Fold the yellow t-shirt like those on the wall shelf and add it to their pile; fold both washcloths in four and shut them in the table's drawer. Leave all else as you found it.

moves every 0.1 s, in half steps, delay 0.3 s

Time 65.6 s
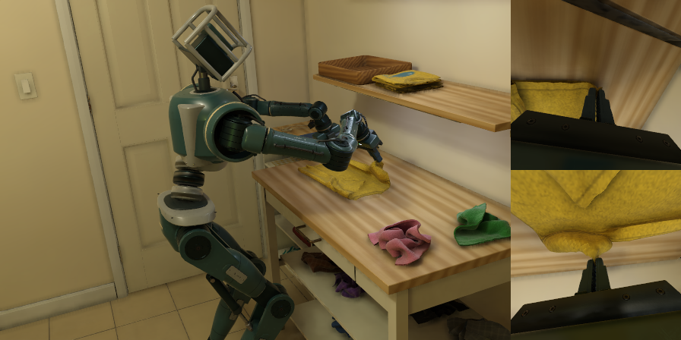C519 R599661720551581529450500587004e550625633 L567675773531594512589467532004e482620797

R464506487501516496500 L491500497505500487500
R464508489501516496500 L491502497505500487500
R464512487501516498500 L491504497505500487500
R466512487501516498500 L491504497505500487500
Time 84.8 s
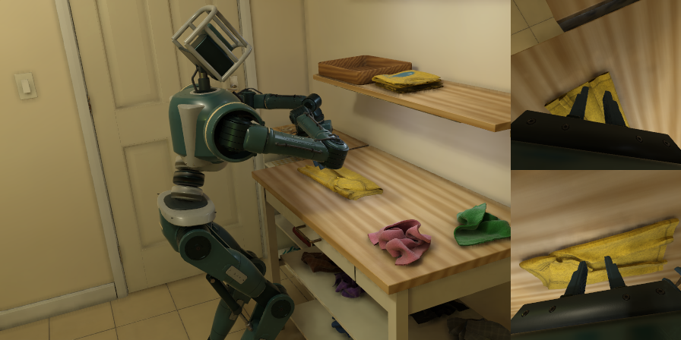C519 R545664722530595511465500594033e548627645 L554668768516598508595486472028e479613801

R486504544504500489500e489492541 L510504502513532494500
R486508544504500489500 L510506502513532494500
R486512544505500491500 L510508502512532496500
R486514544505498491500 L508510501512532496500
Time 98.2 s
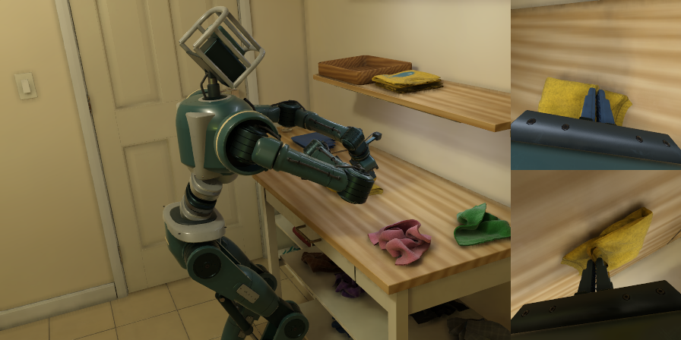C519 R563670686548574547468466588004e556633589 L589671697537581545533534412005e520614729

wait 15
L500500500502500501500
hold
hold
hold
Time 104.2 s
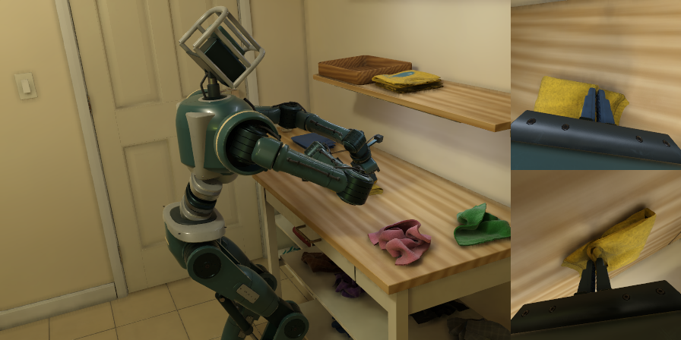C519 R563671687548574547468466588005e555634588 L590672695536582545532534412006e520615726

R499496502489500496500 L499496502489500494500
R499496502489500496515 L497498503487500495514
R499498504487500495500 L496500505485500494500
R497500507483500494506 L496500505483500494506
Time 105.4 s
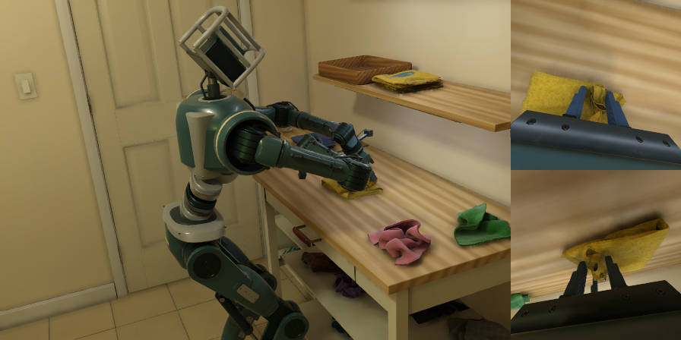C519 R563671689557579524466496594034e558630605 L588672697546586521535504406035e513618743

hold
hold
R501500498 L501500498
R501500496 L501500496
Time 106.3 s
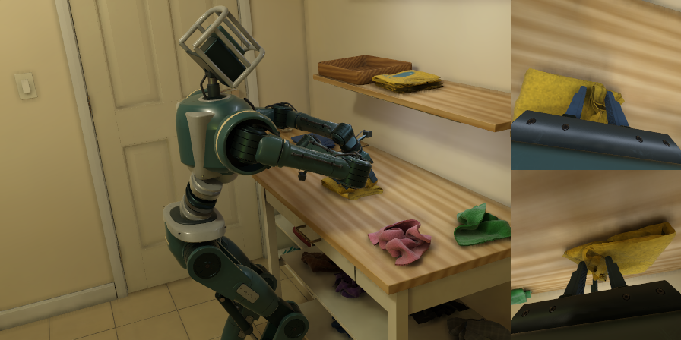C519 R563672688558579521466500594034e558630607 L588673696547587517535500406035e513619744

R508500479 L505500481
R507500481 L506500483
R507500481 L507500481
R507500481 L507500481
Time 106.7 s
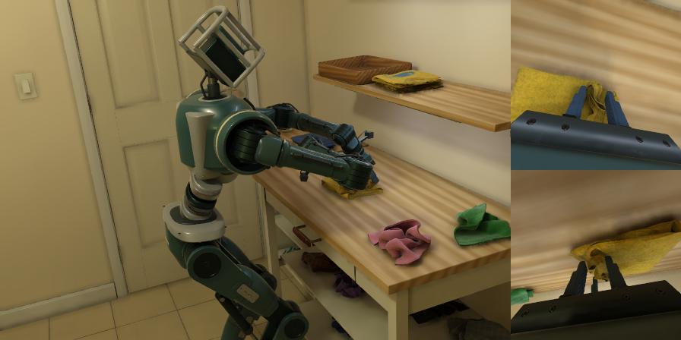C519 R564672685558579521466500594034e558630603 L589673693547587517535500406035e514619741

R507500481 L507500481
R508500479 L508500479
R508500479 L508500479
R508500479 L508500479
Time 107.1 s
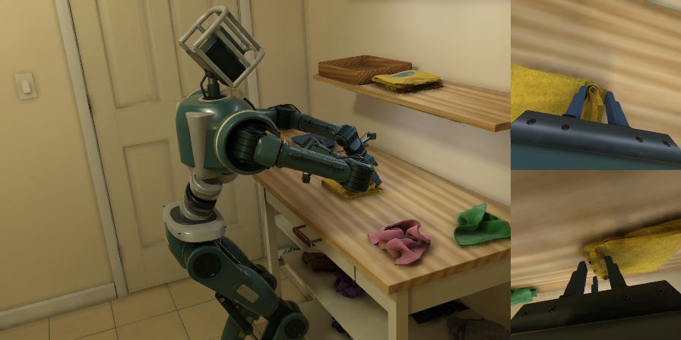C519 R566672680558579521466500594034e558629598 L591673689547587518535500406035e516619737

R508500479e502488477 L507502481
R507500481 L506502479
R507500481 L507500481
R506502485 L506500483
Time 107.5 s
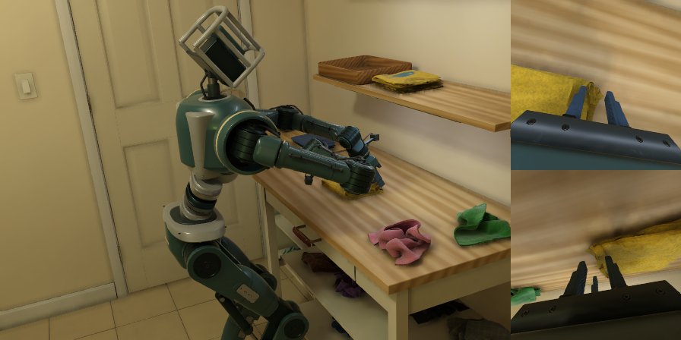C519 R568672676558579521466500594034e558629593 L592673685547587518535500406035e518619732

R505500487 L504500489
R504498491 L504498491
R504494491 L503494493
R503488493 L502488494
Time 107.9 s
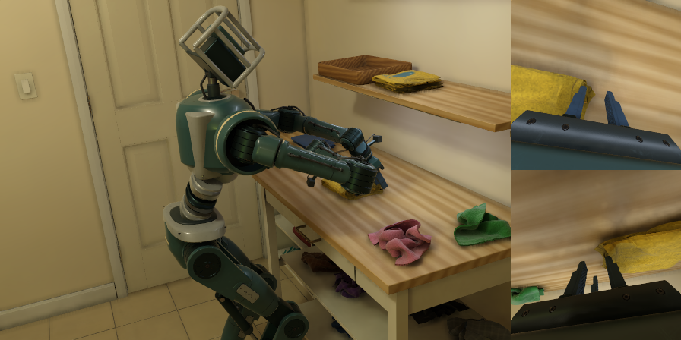C519 R569672672558579521466500594034e558627588 L594673681547587518535500406035e519619728

R502482494 L500484496
R501476496 L500480496
R500476496 L501480496
R500480496 L501482498
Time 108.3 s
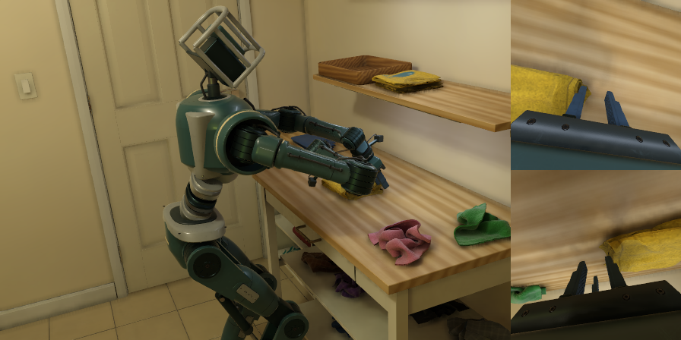C519 R570671670558579521466500594034e558626586 L594672679547587518535500406035e519618726

R501484498 L498486499
R500490500 L498490499
R500494500
L500498500
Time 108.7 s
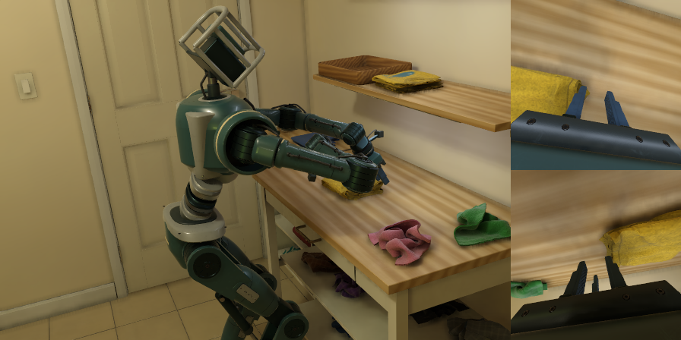C519 R570666669558579521466500594034e558624585 L594668678547587517535500406035e520617726

hold
hold
hold
L499500502
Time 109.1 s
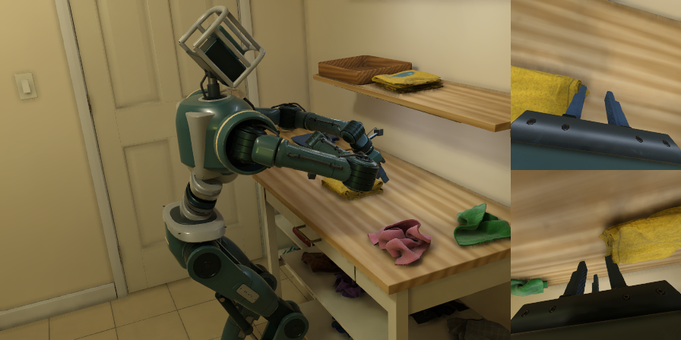C519 R570664669558579521466500594034e559624585 L594667678547587517535500406035e520616726

R500500500499498502500 L498500506498498499500
L497500507496494500500
R501500498497498501503 L496500511495492502503
R501500498497496501500 L494500515495492502500
R501500498497496501500 L493500519493490502500e495496519
R501500498497494503500 L492500521490486503500
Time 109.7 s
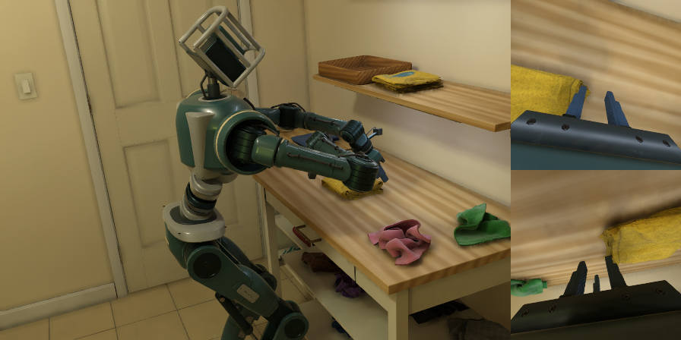C519 R570664669557579521465500594034e559623585 L594666679547587517536499407035e520616727

R503500499497494503500 L491500524490484503500
R503500499495494502500 L489502528488482504500
R502500501495492502500 L488502532485480505503
R502500501495492502500 L486500531485480505500
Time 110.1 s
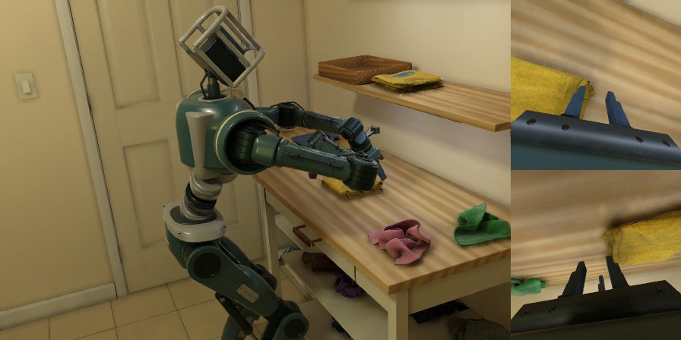C519 R570664668556580521462502592037e559623584 L592666683544589516544494410038e519616731

R503500499494492504503 L486500531485480505500
R504500500494492504500 L488500532486480503500
R504500500495490502500 L488502532485478505500
R504500501495490502500 L489502530485478505500
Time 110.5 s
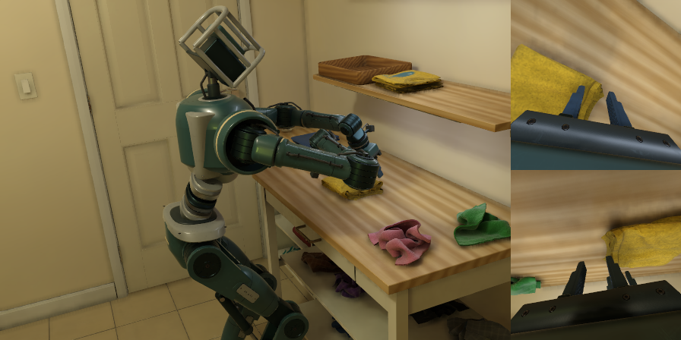C519 R570664668553582521457504590037e559621584 L590667689538591513557487419041e516618737

R504502501494492504500 L489500528485478505503
R506500502494492504500 L489500528485478505500
R504500501495492502500 L489502528486478503500
R504500501495488502503 L490502526486478503500
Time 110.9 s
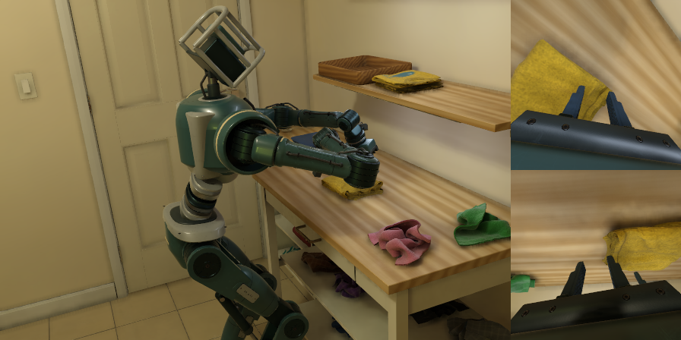C519 R571664668550584521450507587040e559620583 L587667696534594508570481431041e513619743

R506502502492484504500e503484497 L491500524485478505500
R509502505492476505500 L493500525487478506500
R508502507489470507500 L493502525489476507503
R511502511489466507500 L490502526490476509500
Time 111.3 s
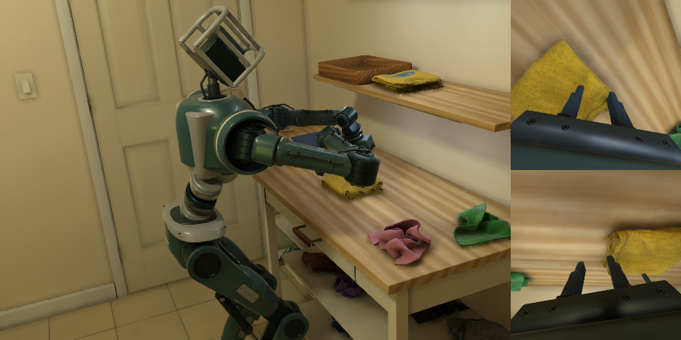C519 R572664669546586521444510582043e559619583 L585667702530595503581476446044e510621748

R511504515490464505500 L490502526488476508500
R513504518490464505503 L492502527489476507500
R515504518489466507500 L492504527491476507500
R516504519489468507500 L491502524491476507500
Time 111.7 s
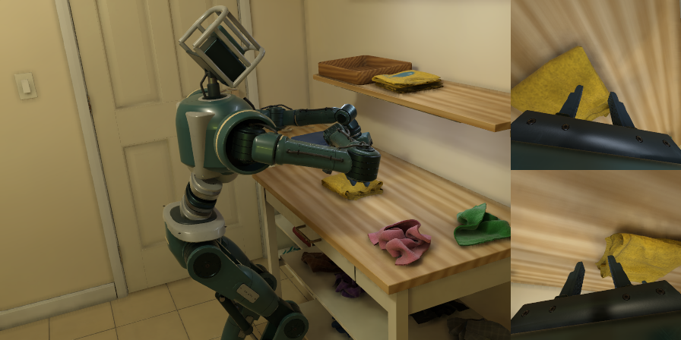C519 R574665670538590523428513568043e560616583 L583667708524597499590477463047e507622750

R516504521490466505500 L492502522488476508503
R515504523488464504500 L494502521488476508500
R517506523488466504503 L495504519489476507500
R518506522490466505500 L494504515489474507500
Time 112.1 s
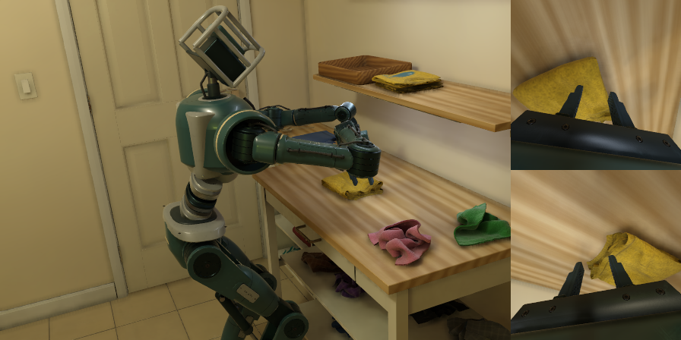C519 R577666674527593525412514546046e561614586 L581668714520598495596480483047e505624753

R516504521489466507500 L495504513491474507500
R514504520489466507500 L498502510491476507500
R513504518492468505500 L499502508491480507503
R513504518493474506500 L498504506493484508500
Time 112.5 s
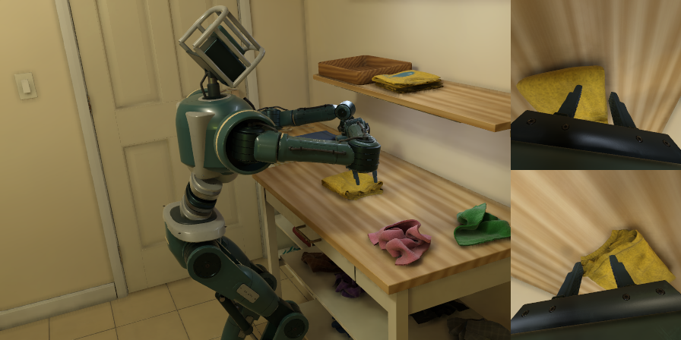C519 R581667679518596522403514520049e562613593 L580669718515598490599485503050e503625755

R513504518497480507500 L499504502495488509500
R513504518498482510500 L501504503497490507500
R512506513496482509500e499496525 L501502503497492507500
R511506515497482507500 L499502502497492507500
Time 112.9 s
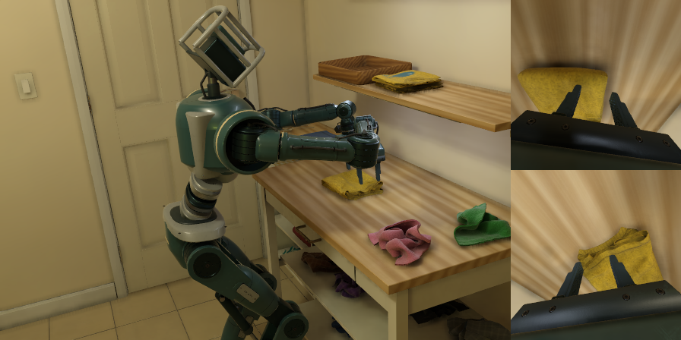C519 R584668684508598519401509496049e563612600 L579669720511598486598491519053e503626754

R511504515499482508503 L499504502497492507500
R510504512499484508500 L501504503498492506500
R508504512498486506500 L502502501498492506500
R507502511498488506500 L500502500499494504500
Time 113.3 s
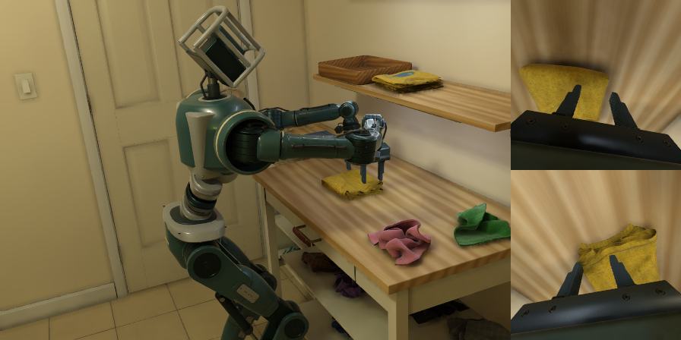C519 R587669687499598518402503482049e563612607 L579670720506598484596498526053e505625753

R505502508499490504500 L500502500499496504500
R504502506499492504500 L501502503499496504500
R503502503499494504500
R502502505499496502500 L500500500499498502500
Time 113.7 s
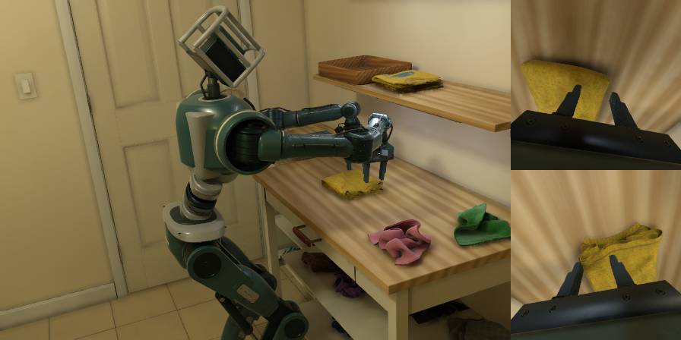C519 R589669690492598516404497471050e562613613 L579671720503598482595502532053e506625751

R503502503500498500500
hold
hold
hold
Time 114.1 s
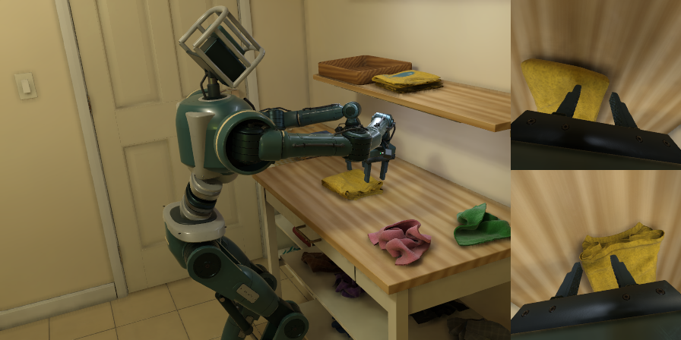C519 R589670691489598514406494466052e561613616 L579671721501598482594505534053e506625751

R500502500 L500504500
R501508503 L500510500
R501514503 L498516499
R500516504 L497518501502498501500
R500516504 L497518501
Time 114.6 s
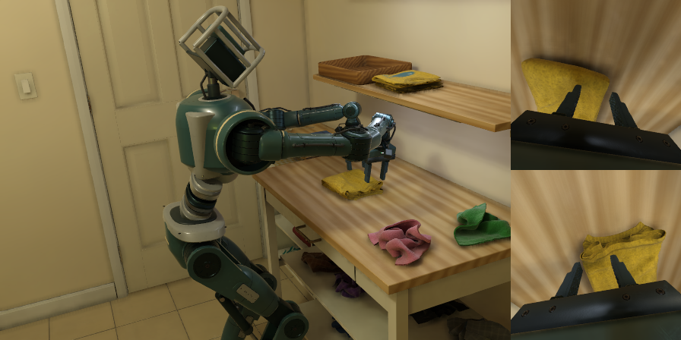C519 R590670691489598515406495466052e561613616 L579671721501598482594505534053e506625751

R501518503 L497518501
R501518503 L497518501
R501516503 L497518501
R500512504 L498514499
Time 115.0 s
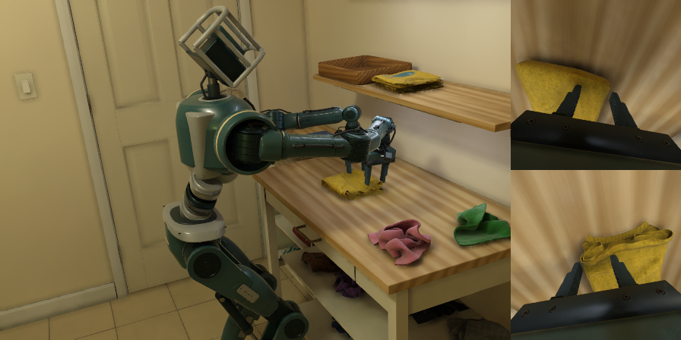C519 R590673692489598515406495466052e561615618 L579675721501598482594505535053e506627750

R501510503 L500510500
L500506500
hold
hold
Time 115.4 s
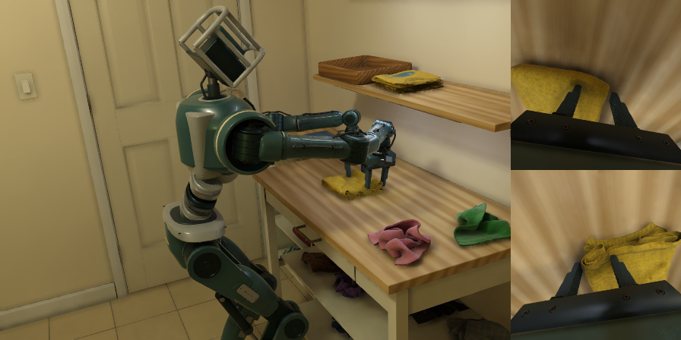C519 R590677693489598514406495466052e560616619 L579678721501598483594505535053e505628750

hold
R500502500 L500502500
R499504502 L500504500
R499506502
R499508502 L500504500
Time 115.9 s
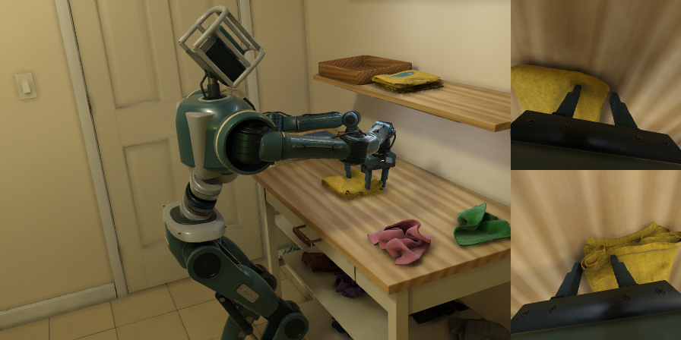C519 R590678693489598515406495466052e560617619 L579679721501598483594505535053e505629750

R500508500 L500504500
R500506500 L500506500
R499508502
hold
